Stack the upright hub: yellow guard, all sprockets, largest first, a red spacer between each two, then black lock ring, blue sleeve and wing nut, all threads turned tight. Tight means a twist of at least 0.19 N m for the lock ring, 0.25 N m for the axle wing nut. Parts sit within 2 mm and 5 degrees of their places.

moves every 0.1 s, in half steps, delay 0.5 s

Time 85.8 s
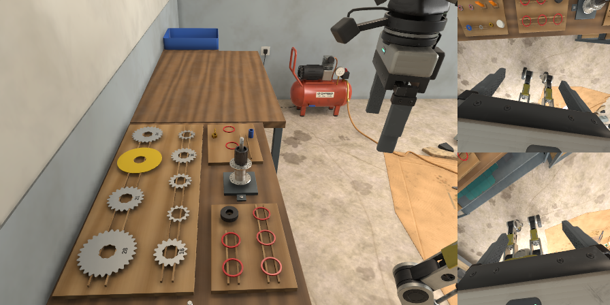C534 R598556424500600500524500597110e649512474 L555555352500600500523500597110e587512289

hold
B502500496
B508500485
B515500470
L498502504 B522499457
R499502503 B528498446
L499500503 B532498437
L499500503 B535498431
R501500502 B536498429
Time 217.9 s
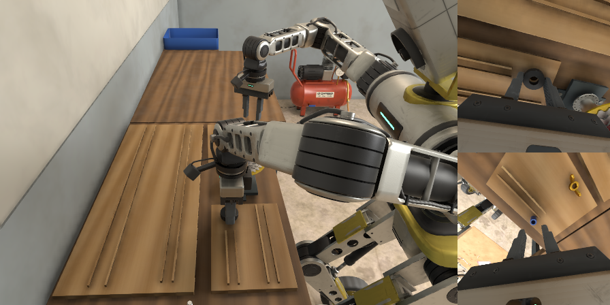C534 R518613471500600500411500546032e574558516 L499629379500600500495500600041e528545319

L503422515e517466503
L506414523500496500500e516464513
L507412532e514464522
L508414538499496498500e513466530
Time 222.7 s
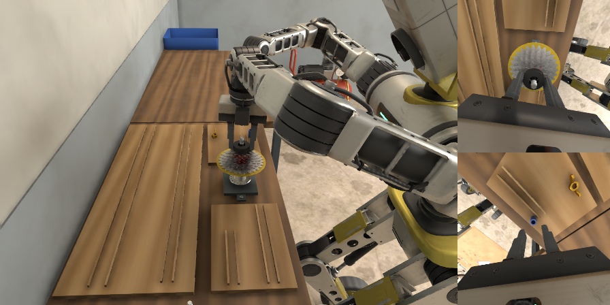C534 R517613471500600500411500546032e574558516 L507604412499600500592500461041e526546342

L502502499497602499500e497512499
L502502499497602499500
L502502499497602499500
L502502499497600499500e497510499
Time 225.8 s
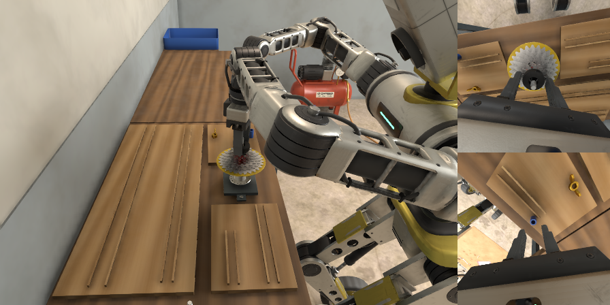C534 R518613471500600500411500546032e574558516 L507604412499600500486500401050e523553342

L500500500502396499500
L500500500500396500500
L500500500500396500500e507482503
L500500500500394500500
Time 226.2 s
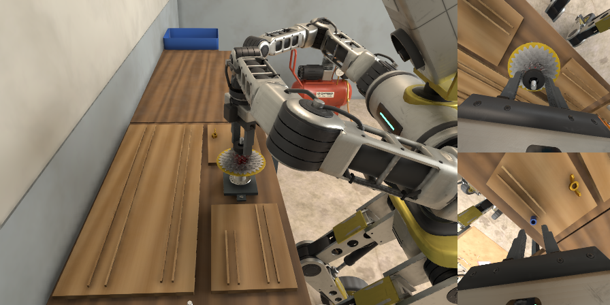C534 R517613471500600500411500546032e574558516 L507604412499600500562501422050e524550342

L500498500501394502500
L500500500501396502500e509480503
L500500500502396499500
L500500500502396499500e511478502
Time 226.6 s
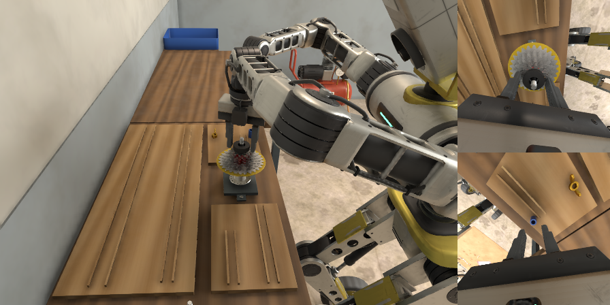C534 R517613471500600500411500546032e574558516 L507604412499600499600501500050e525546343

L500500500501396502500
L502500499500396500500
L500500500502396499500e512478507
L500500500501396502500
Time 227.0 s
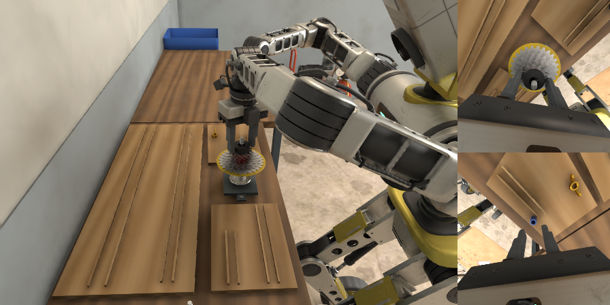C534 R518613471501600500411501546032e574558516 L507604412499600499576501565050e527542343

L500498500501396502500
L500500500502394499500e516478509
L500500500502394499500
L500500500501398502500
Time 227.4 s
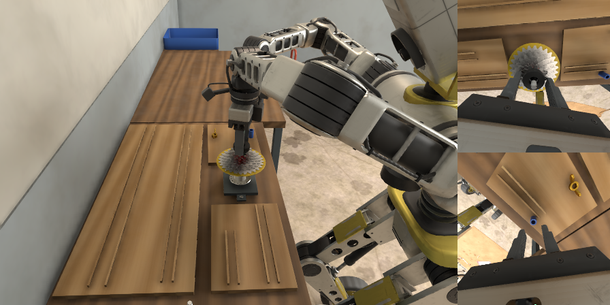C534 R518613471500600500411500546032e574558516 L507604412500600499505501600050e530537345

L500500500501432502500
L500500500500474500500
Le505494504
hold
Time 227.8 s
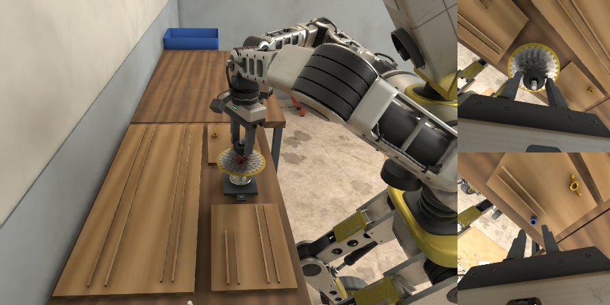C534 R518613471501600500411501546032e574558516 L507604412500600500431500573050e533532347

hold
L500500500500502500481
hold
hold
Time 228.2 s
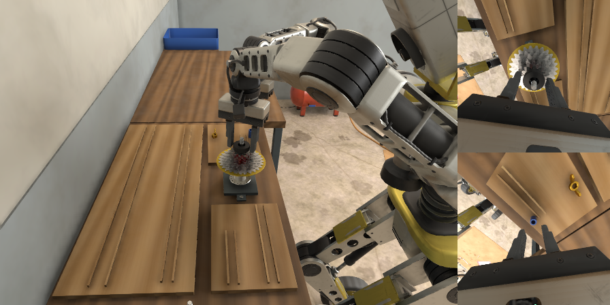C534 R518613471500600500411500546032e574558516 L507604412499600500408499539050e535530348

hold
L500500500500502500500
L500500500500534500500
L500500500499576498500
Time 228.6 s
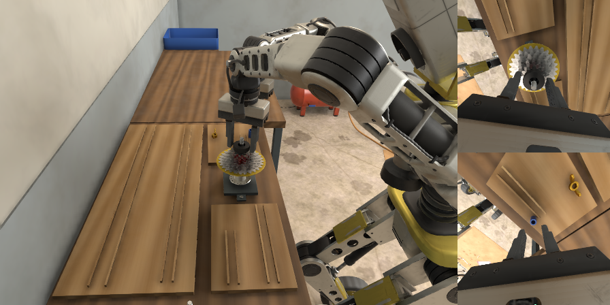C534 R517613471500600500411500546032e574558516 L507604412499600500408499540041e535530348

L500500500499596498500e486520490
L500500500499598498500
L502500499499598498500
L502500499497600499500e486522493
L502500499497600499500
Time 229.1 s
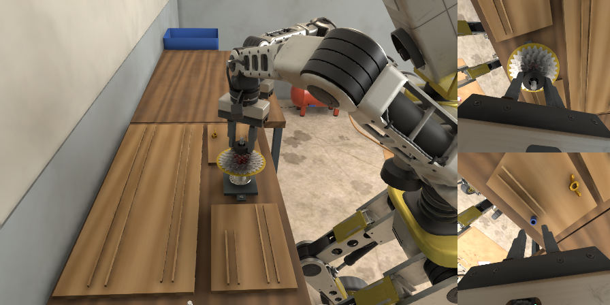C534 R517613471500600500411500546032e574558516 L506604412499600500423499564041e533532347

L502500499497600499500e489518495
L502500499497600499500
L502500499497600499500
L502500499497600499500e493518497
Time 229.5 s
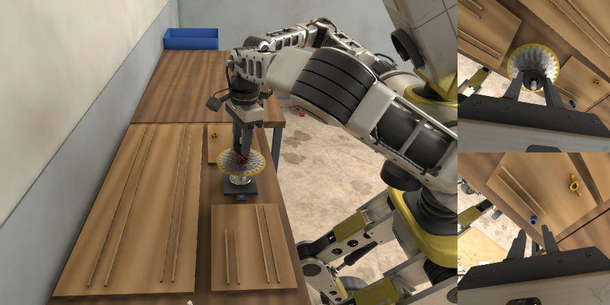C534 R517613471500600500411501546032e574558516 L506604412499600500479500598041e530537345

L501500497497600499500
L501500497497600499500e494514499
L501500497497600499500
L501500497498600501500
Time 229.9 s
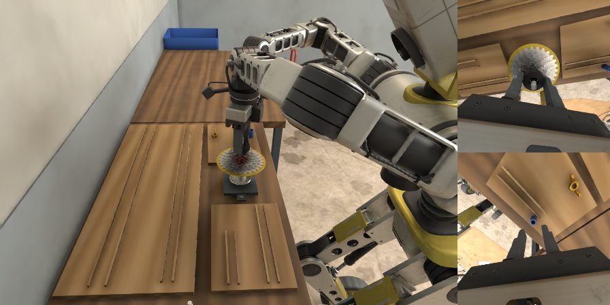C534 R517613471500600500411501546032e574558516 L506604412499600500553500585041e527542343

L501500497498600501500e494514499
L501500497498598501500
L501500497498598501500
L499500498498600501500e496512501
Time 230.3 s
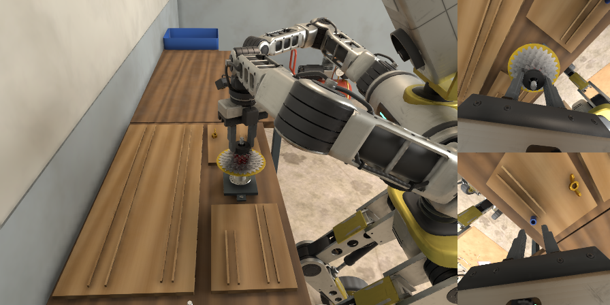C534 R518613471500600500411500546032e574558516 L507604412500600500599500514041e526546343

L499500498498600501500
L499500498498600501500e497508499
L499500498498600501500
L499500498498600501500
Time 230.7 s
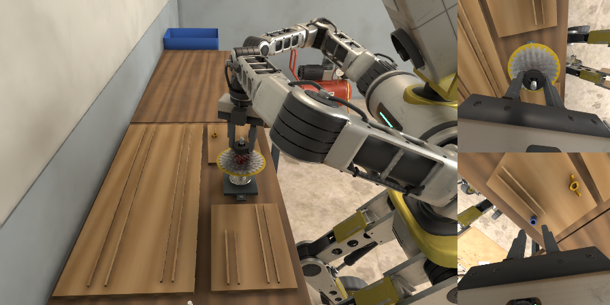C534 R517613471500600500411501546032e574558516 L507604412500600500587500450041e524550342

L499500498498600501500e498508501
L499500498498600501500
L499500498498600501500
L499500498498600501500e498506504
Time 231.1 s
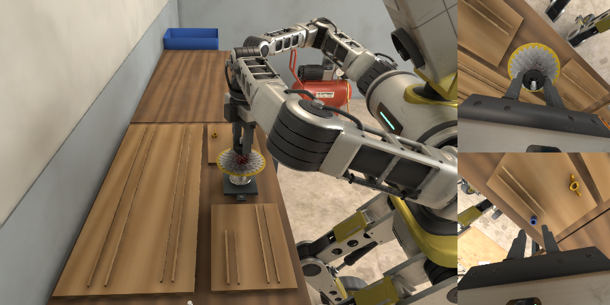C534 R518613471500600500411500546032e574558516 L507604412500600500518500402041e523552342

L499500498498598501500
L500500500498566501500
L500498500498524501500
L500498500498504501500
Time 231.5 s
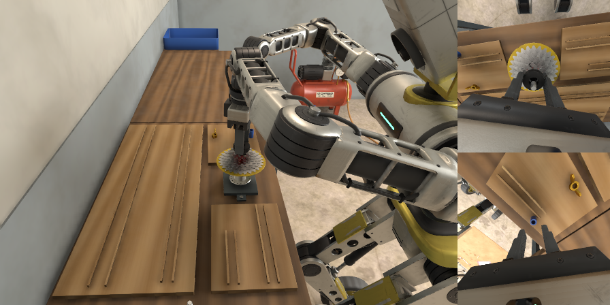C534 R518613471500600500411500546032e574558516 L507604412499600500453500412041e523555342

hold
hold
hold
hold
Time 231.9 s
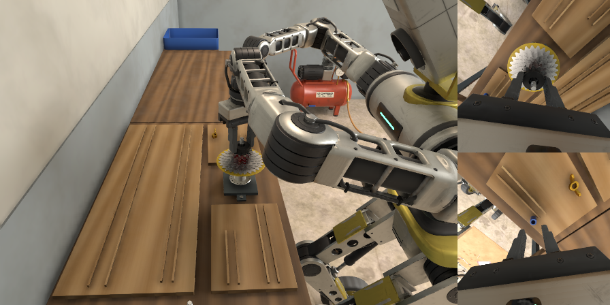C534 R517613471500600500411500546032e574558516 L507604412500600500412500452041e522556342

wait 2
L500498500498500501510
L500498500498500501509
L500498500
hold
L500500500500484500500
L500500500500442500500
L500500500501408502500e503486501
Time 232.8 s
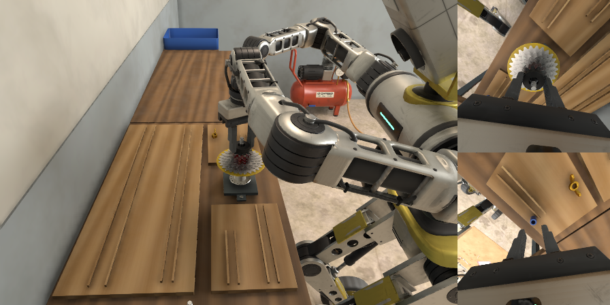C534 R518613471500600500411500546032e574558516 L507604412500600500412499452050e522556342

L500500500501398502500
L500500500500396500500
L500500500502394499500e503488501
L500500500503394501500
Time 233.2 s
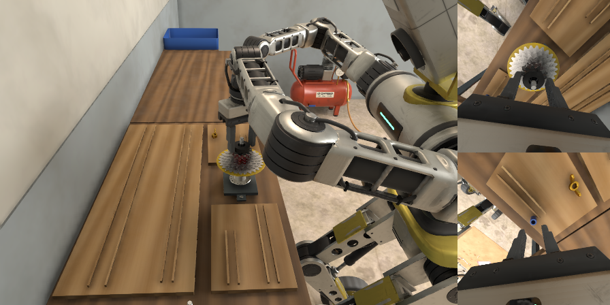C534 R518613471500600500411500546032e574558516 L507604412499600499423499436050e522556342

L500500500501396502500e504484499
L500500500500396500500
R500500500 L500500500500396500500
L500500500502396499500e506484501
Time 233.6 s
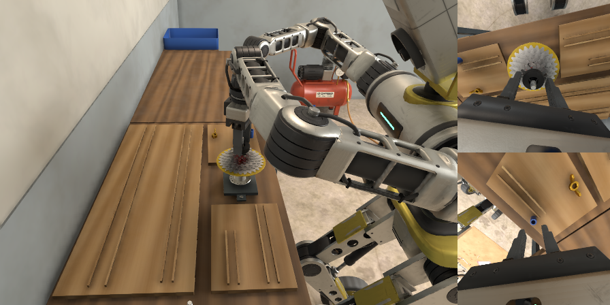C534 R517613471500600500411501546032e574558516 L507604412499600500493500400050e523553342

L500500500502396499500
L500500500500394500500
L500500500500394500500e507480503
L500500500501396502500
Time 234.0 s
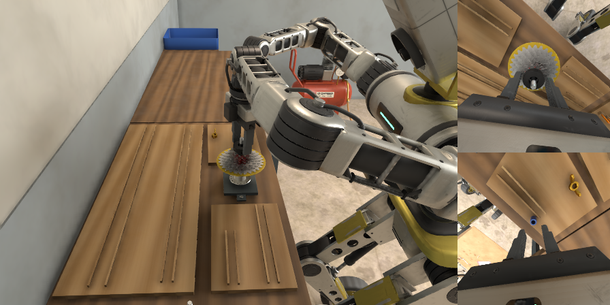C534 R518613471500600500411500546032e574558516 L507604412499600499567500425050e524550342

L500500500501396502500
L500500500502396499500e509480503
L500500500502396499500
L500498500500396500500
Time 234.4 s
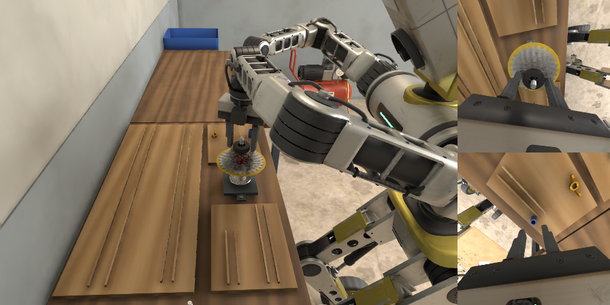C534 R517613471500600500411500546032e574558516 L507604412499600500599500487050e525546343

L500500500500396500500e511480505
L500500500501396502500
L502500499501396502500e512478507
L500500500502394499500
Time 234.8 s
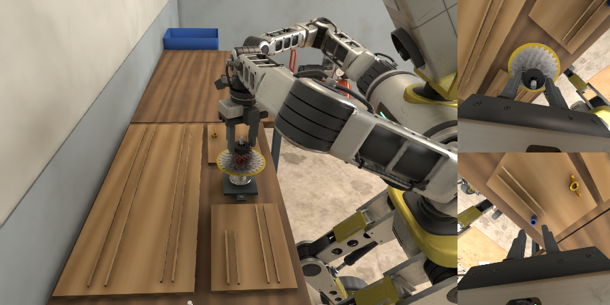C534 R518613471500600500411501546032e574558516 L507604412499600500572501570050e527542343

L500500500502394499500e514476510
L500500500500396500500
L500500500501396502500
L500500500501412502500e516480509
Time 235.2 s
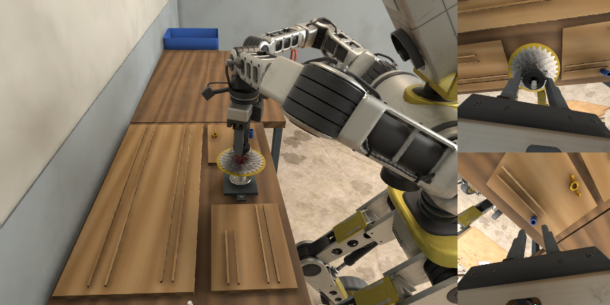C534 R517613471500600500411500546032e574558516 L507604412499600499500501600050e530538345

L500500500500454500500
hold
hold
L500500500500500500481
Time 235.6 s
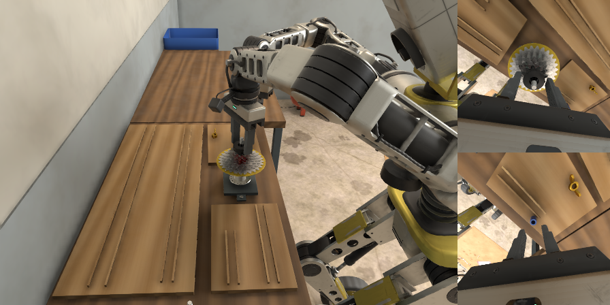C534 R518613471500600500411500546032e574558516 L507604412499600499435500576050e532533347

hold
hold
hold
L500500500500504500500
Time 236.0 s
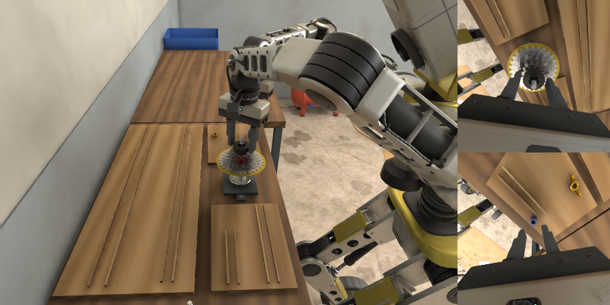C534 R517613471500600500411500546032e574558516 L507604412499600499415500552050e534531348

L500500500500536500500
L500500500500578500500
L500500500500600500500e485520488
L500500500499604498500
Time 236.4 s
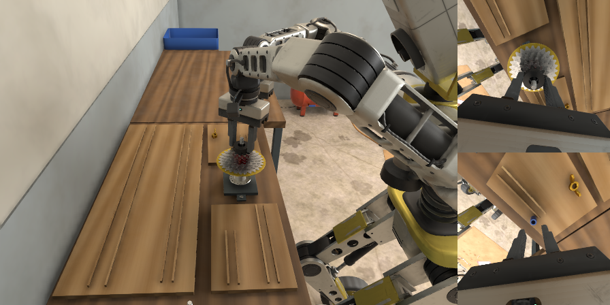C534 R517613471500600500411500546032e574558516 L507604412499600499415500552041e534532348

L502500499499604498500e487520492
L502500499499604498500
L502500499497606499500
L502500499497606499500e491520497
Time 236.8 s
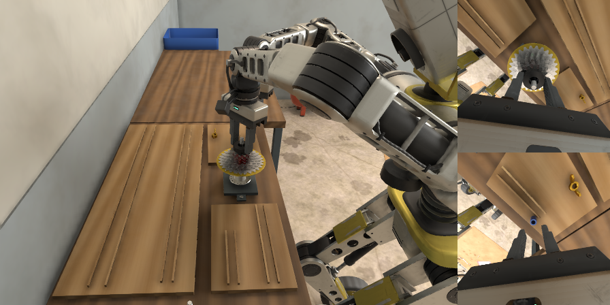C534 R517613471500600500411500546032e574558516 L507604412499600500459500591041e531535346

L502500499497604499500
L502500499497604499500
L502500499497606499500e493514500
L502500499498606501500
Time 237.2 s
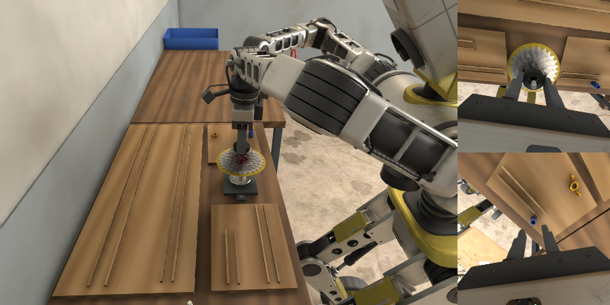C534 R517613471500600500411501546032e574558516 L507604412499600500538500593041e528540344

L502500499498604501500
L502498499498604501500e496514501
L500498500498604501500
L500498500498606501500
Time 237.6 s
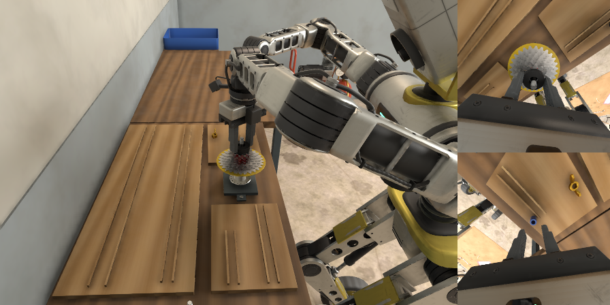C534 R517613471500600500411500546032e574558516 L507604412500600500589500546041e526544343

L500498500498606501500e496510501
L500498500498604501500
L500498500498604501500
L500498500500606500500e497510499
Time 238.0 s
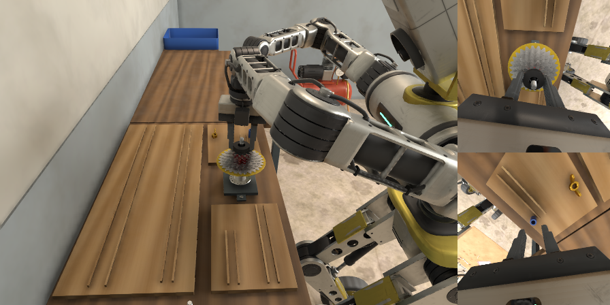C534 R517613471500600500411501546032e574558516 L507604412500600500595500468041e525548342

L500498500500606500500
L500498500498604501500
L500498500497604499500e498510501
L500498500497606499500
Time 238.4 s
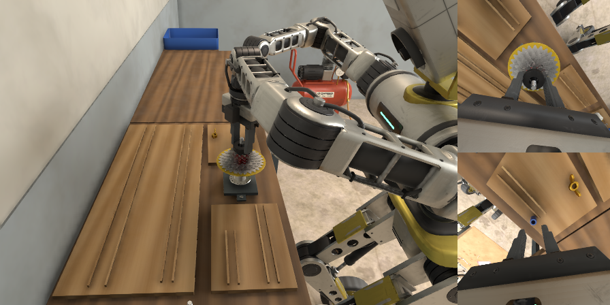C534 R517613471500600500411501546032e574558516 L507604412499600500533500406041e523552342

L500498500498606501500
L500498500498602501500e499502503
L500498500498568501500
L500498500498526501500
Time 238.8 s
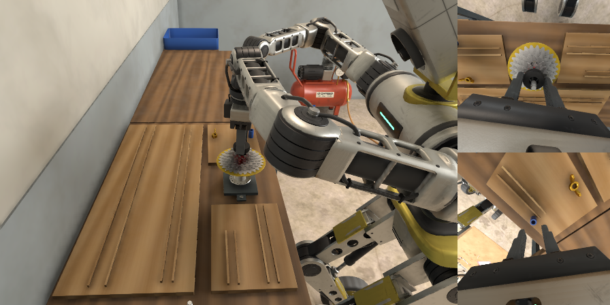C534 R517613471500600500411500546032e574558516 L507604412499600500455500411041e523554342

hold
hold
L500498500498500501510
L500498500498500501509
